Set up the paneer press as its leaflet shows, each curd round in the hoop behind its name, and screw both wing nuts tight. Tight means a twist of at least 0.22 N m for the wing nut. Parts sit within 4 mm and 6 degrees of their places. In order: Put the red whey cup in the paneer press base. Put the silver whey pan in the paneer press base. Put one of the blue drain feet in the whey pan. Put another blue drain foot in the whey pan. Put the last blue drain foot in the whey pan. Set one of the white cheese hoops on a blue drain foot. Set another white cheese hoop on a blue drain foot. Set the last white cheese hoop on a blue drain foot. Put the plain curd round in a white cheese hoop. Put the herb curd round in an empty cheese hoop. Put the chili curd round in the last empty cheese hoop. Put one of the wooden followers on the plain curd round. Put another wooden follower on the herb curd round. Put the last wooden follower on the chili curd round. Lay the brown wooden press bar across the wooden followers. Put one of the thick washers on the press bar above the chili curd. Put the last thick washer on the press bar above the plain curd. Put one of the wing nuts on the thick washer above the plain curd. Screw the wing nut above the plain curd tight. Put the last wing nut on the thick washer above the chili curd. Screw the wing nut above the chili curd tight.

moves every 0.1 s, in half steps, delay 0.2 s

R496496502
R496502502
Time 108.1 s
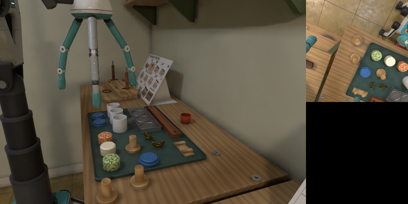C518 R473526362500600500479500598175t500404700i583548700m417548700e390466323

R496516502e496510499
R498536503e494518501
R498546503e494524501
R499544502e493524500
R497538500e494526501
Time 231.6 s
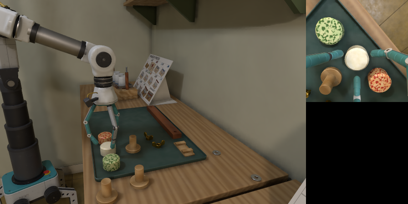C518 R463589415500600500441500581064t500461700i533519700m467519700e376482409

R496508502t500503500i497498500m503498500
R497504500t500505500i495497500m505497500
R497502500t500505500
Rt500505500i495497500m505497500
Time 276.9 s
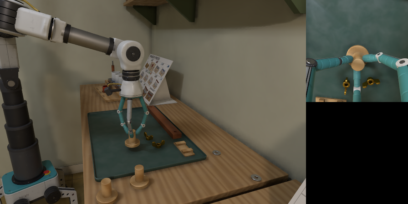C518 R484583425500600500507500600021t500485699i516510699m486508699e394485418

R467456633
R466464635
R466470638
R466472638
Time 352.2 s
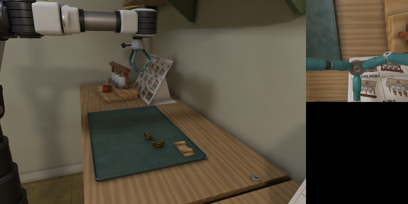C518 R480556553500600500526500597022t500483666i516509667m485508667e491487461

R430478610e435488613
R436488601503498500500
R452504571
R470516542
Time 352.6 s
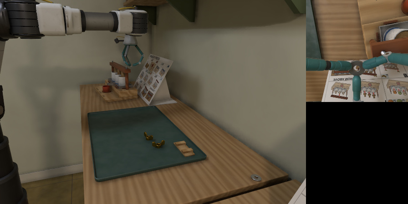C518 R468551572500600499525501597022t500483666i516508667m485508667e482485481

R487516515
hold
hold
hold
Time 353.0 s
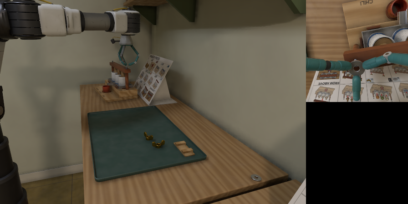C518 R462553582500600500524500597022t500483666i516508667m485508668e475486490

R498498496500500500500
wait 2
R496498495500500497500
R496500495
R496502495
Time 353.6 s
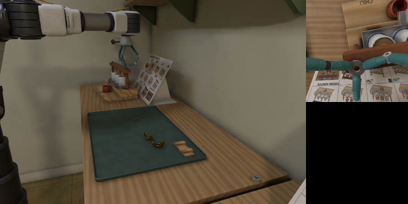C518 R462553582500600500524500597022t500483666i516508667m485508668e475486490

R498504496
R498506496
R500508497
R498510499
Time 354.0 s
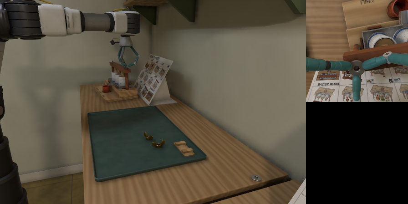C518 R462554582501600500524500597022t500483665i516509667m485508667e475486490

R498512499
Ri497497499
hold
hold
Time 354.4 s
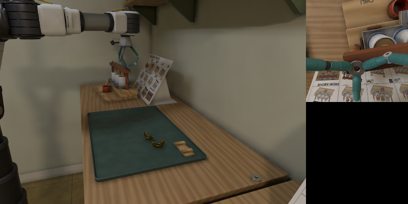C518 R462554582501600500524499597022t500483664i516509666m485508667e475486490

R500506497
R498500496
R498494496
R498488496
hold
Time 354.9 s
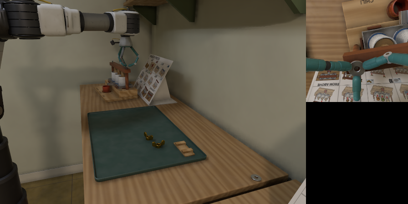C518 R462554582501600500524500597022t500483664i516509666m485508667e475486490

hold
R497492498
R497494498
hold
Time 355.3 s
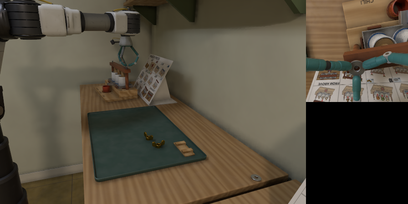C518 R462553582501600500524500597022t500483665i516508667m485508668e475486490

hold
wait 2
R497496493
R499496492
Rm503497498
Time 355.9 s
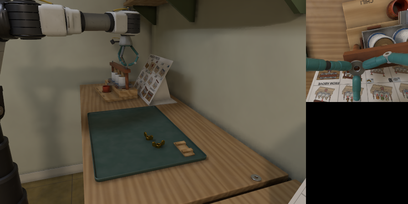C518 R462553582501600500524500597022t500483665i516508667m485508668e475486490

hold
hold
R497498498501500498500
R497500498
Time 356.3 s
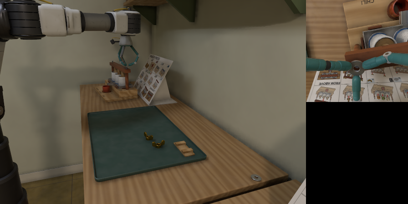C518 R462553581501600500524500597022t500483666i516508667m484508668e475486490

R497502498
R498504499
R498506499
R497508498
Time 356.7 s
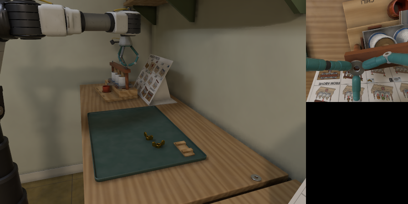C518 R462553581502600501525499597022t500483666i516508667m484508668e475486489

R498508496
R498508496
R498504496
hold
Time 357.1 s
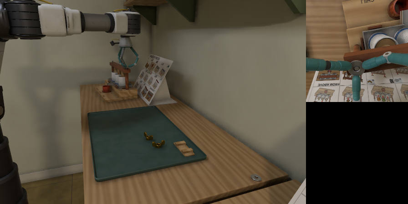C518 R462555581502600501525499597022t500483666i516508667m484508668e475487489

hold
hold
R497502498
R497504498
R497506498
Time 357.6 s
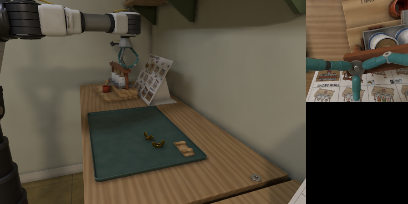C518 R462556581502600501524499597022t500483666i516508667m484508668e476487489

R500504497t500502499i498499499m503498498
Rt500501500i499499500m501499500
Rt500499500i501500500m499500500
Rt500498500i501501500m499501500
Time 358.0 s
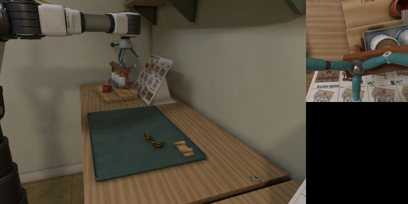C518 R462557581502600501524499597022t500483665i516508667m484508668e475488489

Rt500497500i502501500m498501500
Rt500497500i503502500m497502500
Rt500494500i505503500m494504500
Rt500495501i505503500m494504500
R497496498i503503501m496503500
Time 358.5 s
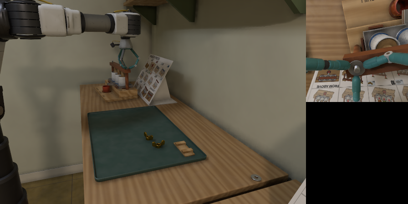C518 R462557581502600500525499597027t500480666i518509667m482509668e476488489

Rt500498502
Rt500499501
hold
hold
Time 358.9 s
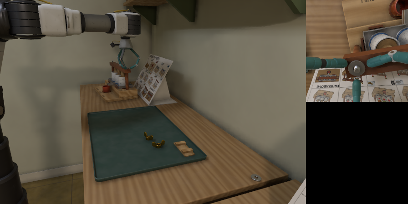C518 R462557581502600501524499597039t500474667i522513668m477513668e476488489

R499480494
R504464488
R524448463
R545446434
R567454405e558488414
R577468391500500503500e560492398
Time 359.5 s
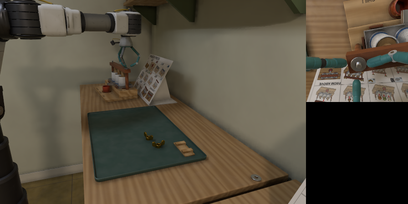C518 R463553580502600501524499597039t500474667i522513668m477513668e477487488

R583482382e556498393
R583490382e550502391
R582496384497500500500
R577502391497500500500
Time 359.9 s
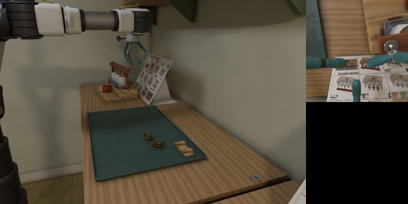C518 R476547563501600501525498597039t500474667i522513668m477513668e487485471

R560510412
R541516438499500502500
R520512468
hold
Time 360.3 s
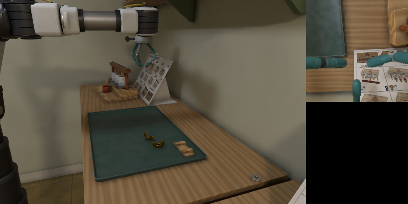C518 R489548545500600501524499597039t500474667i522513668m477513668e494486453

hold
R498498496
hold
hold
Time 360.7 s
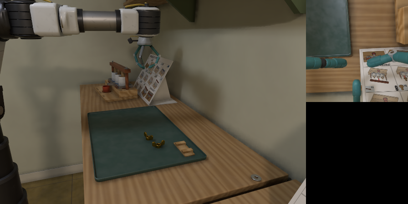C518 R492550542500600500524500597039t500474667i522513668m477513668e495486449

B497500500
B489498500
B477494499
B464491498
B454489498
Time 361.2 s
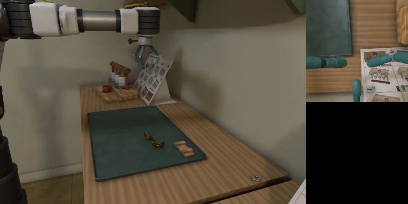C518 R493550540500600500524500597039t500474667i522513668m477513668e495486447

B446487498
B441486497
B437485496
B437486496
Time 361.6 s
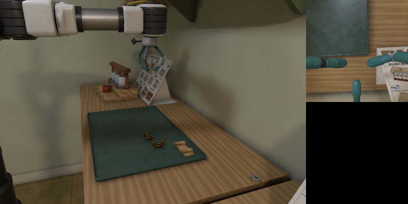C518 R500550520500600500525500597039t500474667i522513668m477513668e501486428

B440486497
B445487497
B453489498
B463492498
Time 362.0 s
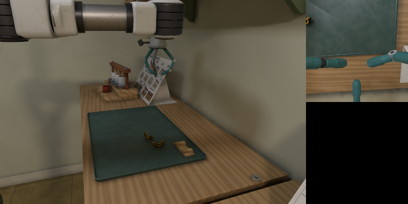C518 R509550493500600500526500597039t500474667i522513668m477513668e510486401

B474494498
B486497499
hold
hold
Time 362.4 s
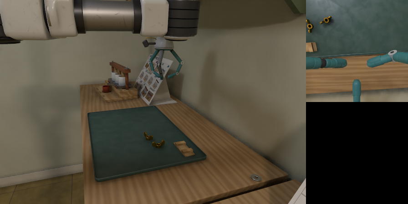C518 R515550475500600500527500596039t500474667i522513668m477513668e515486383

hold
hold
hold
hold
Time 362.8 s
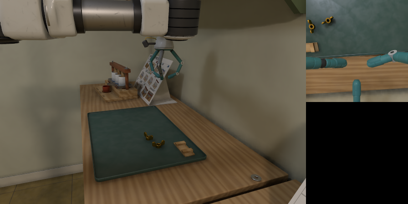C518 R515550475500600500527500596039t500474667i522513668m477513668e515486382

hold
hold
R499498494
R506502485500502500500
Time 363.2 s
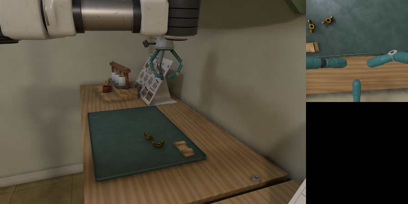C518 R515550475500600500527500596039t500474667i522513668m477513668e515486382

R519510469500504500500
R538522443500508500500
R555532419500512500500
R568540401500516500500
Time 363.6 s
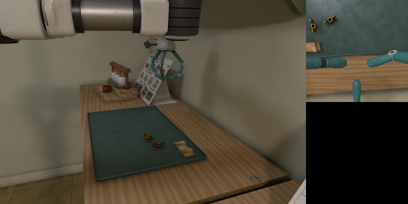C518 R517551472500600500528500596039t500474667i522513668m477513668e515486380

R573544393500518500500
R573546393500518500500
R575546391500518500500e498502413
R575546391500518500500
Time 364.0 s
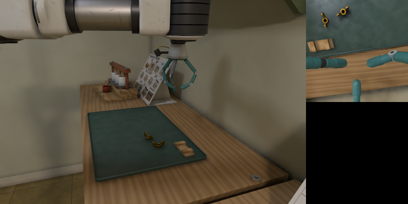C518 R529558456500600500537500593039t500474667i522513668m477513668e517486366

R575548391500518500500
R575548391501516498500
R576548392501516498500
R576546392501518498500
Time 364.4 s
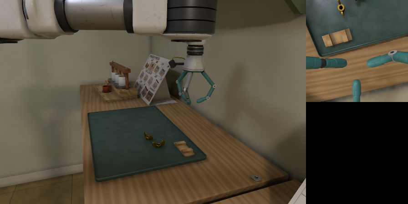C518 R542567438499600500546500589039t500474667i522513668m477513668e516486351

R575546391500518500500e489504453
R575546391500518500500
R575546391500518500500
R575548391498518499500
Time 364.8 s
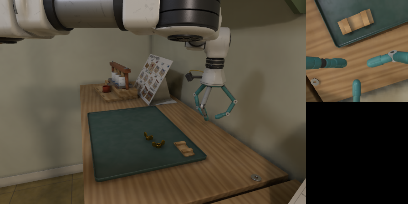C518 R555575420500600500555500584039t500474667i522513668m477513668e513485340

R575548394498516499500
R575550394500516497500e496514488
R574554396501516498500
R569560399501516498500
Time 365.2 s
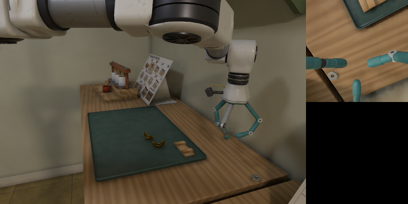C518 R569584402499600500563501578039t500474667i522513668m477513668e512485334

R562564409500516497500
R543560435498512499500
R527548462
R509530484
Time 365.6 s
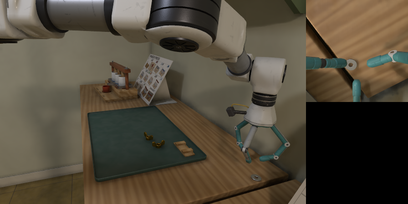C518 R581595386500600500570500571039t500474667i522513668m477513668e511488332

R502512494
hold
hold
hold
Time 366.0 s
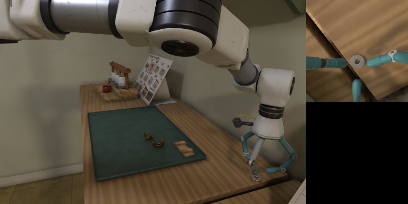C518 R583600383500600500571500570039t500474667i522513668m477513668e512490335

R493504503
R492510501501500498500
R492522501
R494528501
R494528501
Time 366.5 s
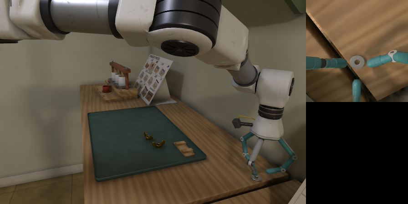C518 R583601383500600500571500570039t500474667i522513668m477513668e512490335

R496522502
R496514499
R497508498
R497504498
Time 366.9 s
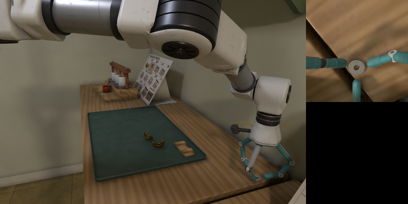C518 R583606383500600500571500570039t500474667i522513668m477513668e512491336

R496502499
hold
Rt500502501i497498500m503499500
Rt500504501i496497500m505498500
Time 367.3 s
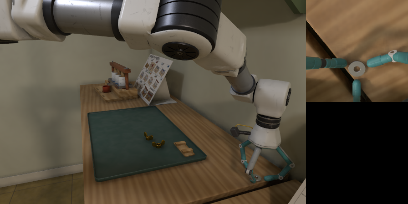C518 R583608383500600500571499570039t500474667i522513668m477513668e513491337

Ri496497500
Rt500505500i495497500m505497500
Rt500505500i495498500m505497500
Rt500505500i495498500
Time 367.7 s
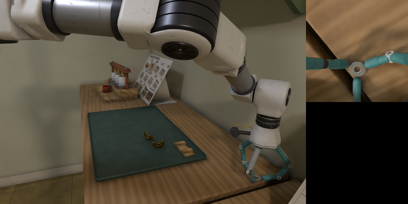C518 R583607383500600500571500570030t500478667i518510668m481511668e513491337

Rt500500501i499500499m501500499
Rt500502499i496498498m504498498
Rt500503498i495497497m506497497
hold
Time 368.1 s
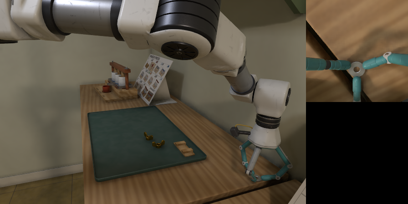C518 R583607383500600500571499570024t500481668i516509668m484509668e513491337

hold
R494486501m505497497
R489472505e500504497
R471452521
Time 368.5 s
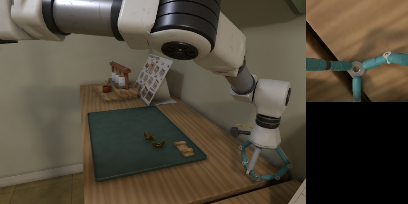C518 R583607383500600500571499570022t500483666i516508667m484509667e513491337

R447438541
R424436562m504499499
R412444575
R405454582e500488500
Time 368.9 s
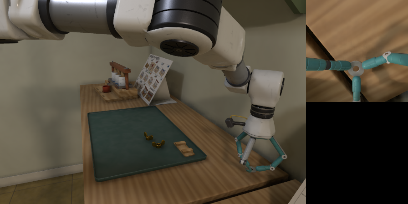C518 R578600387501600500571499570022t500482667i515508667m485508667e511489333

R404460584t500503498e503496507
R401464584
R400468586m504498498
R400472586
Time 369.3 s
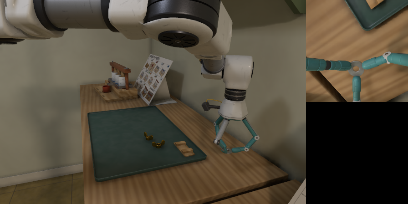C518 R563593401501600500571499570022t500483666i515508667m484509667e510486330

R400474586
R402478583e514508542
R407482579e515510545
R426492563e513510544
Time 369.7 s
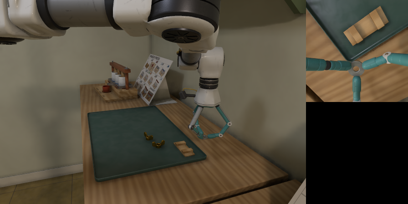C518 R546588415501600500571499570022t500483666i515508667m484509667e511485333

R450502543e510506534
R471506521
hold
hold
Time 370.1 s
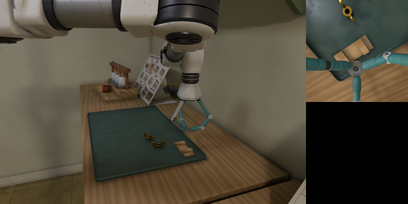C518 R534587425501600500571500570022t500483666i515508667m484509667e513486339

hold
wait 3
R500498500
hold
hold
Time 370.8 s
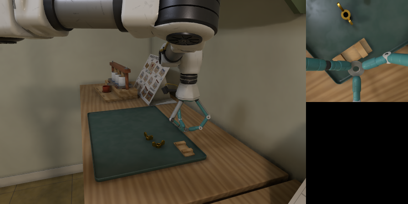C518 R534588426500600500571500570022t500483666i515508667m484509667e513486340

hold
Ri496497498
B503502499
B507505497
B512508494
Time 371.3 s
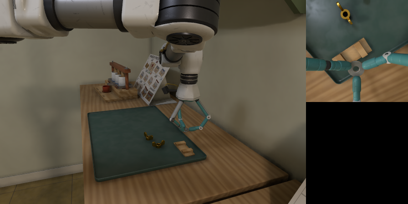C518 R534588426500600500571500570022t500483666i515508667m484509667e513486340

B517512491
B523515489
B528518487
B533521485
